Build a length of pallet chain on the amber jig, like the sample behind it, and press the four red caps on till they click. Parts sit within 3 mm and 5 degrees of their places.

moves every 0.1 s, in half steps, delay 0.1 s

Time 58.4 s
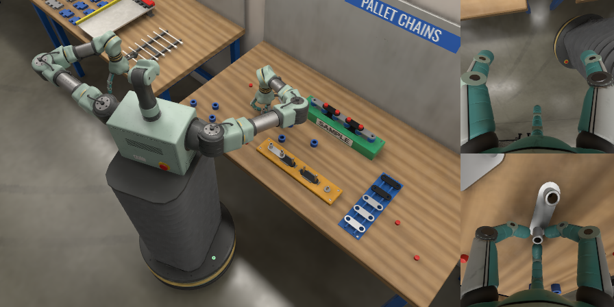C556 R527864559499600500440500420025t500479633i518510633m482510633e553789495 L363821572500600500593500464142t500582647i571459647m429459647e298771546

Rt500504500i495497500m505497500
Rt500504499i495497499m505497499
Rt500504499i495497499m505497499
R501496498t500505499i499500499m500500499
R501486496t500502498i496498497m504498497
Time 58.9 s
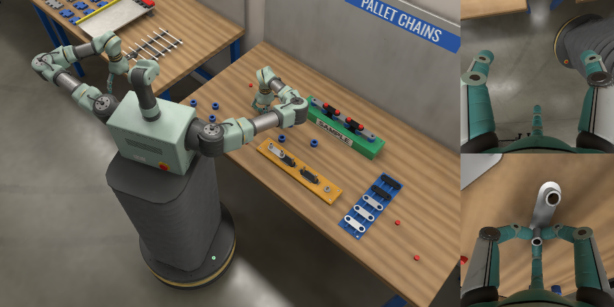C556 R527864559499600500440500420014t500484633i513507633m487507633e552789495 L363821572500600500593500464142t500582647i571459647m429459647e298771546

R503474490500502500500t500507495i488493491m512494491
R509462469500504500500t500512491i481489484m519489484
R517454442500508500500t500514490i479488482m520489483
R527452414500512500500i480490482
R535452396500514500500
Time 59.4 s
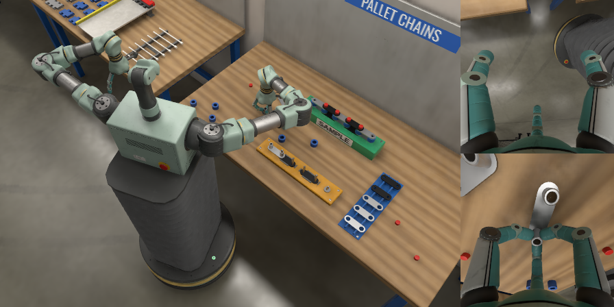C556 R528859555499600500438500422012t500485632i512506632m488506632e555786491 L363821572500600500593500464142t500582647i571459647m429459647e298771546

R540456385500516500500
R541460381500516500500
R539464380498516499500
R537466380498516499500
R538468378498516499500
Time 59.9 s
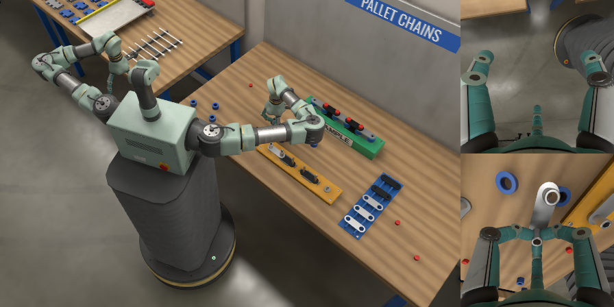C556 R538850529500600501428500430012t500486632i512506632m488506632e563781466 L363821572500600500593500464142t500582647i571459647m429459647e298771546

R540470378500518500500
R540472378498518499500
R540474378498516501500
R540478378498516501500
R539482380500516500500
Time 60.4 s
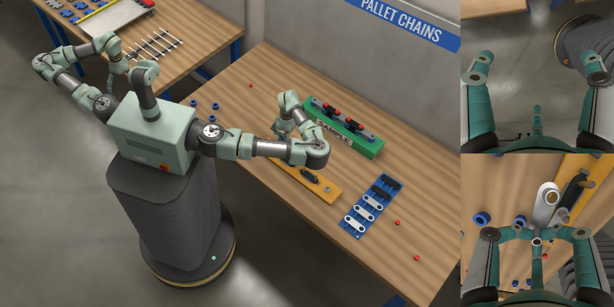C556 R546844505500600501421500439012t500486632i512506632m488506632e563778437 L364821572500600500593500464142t500582647i571459647m429459647e298771546

R535488387500516500500
R531494401498514499500e464500404
R521502429498510499500e473502436
R513508456e483504464
R506506481e494502486
